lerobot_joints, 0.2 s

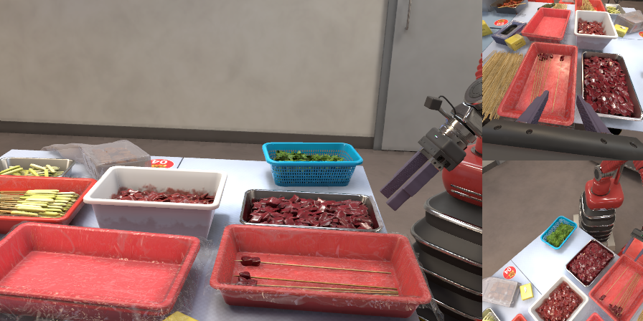R joints -20 33 96 -55 42 -75, 709 85 164, 50 -41 -77, -70 -71 -8, 71. Camera 1655 701 613, -62 -72 -33, -76 65 2
{"j1.pos": -19.5, "j2.pos": 32.5, "j3.pos": 96.1, "j4.pos": -54.7, "j5.pos": 42.3, "j6.pos": -74.9, "grip.pos": 55}

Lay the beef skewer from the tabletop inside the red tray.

{"done": true}
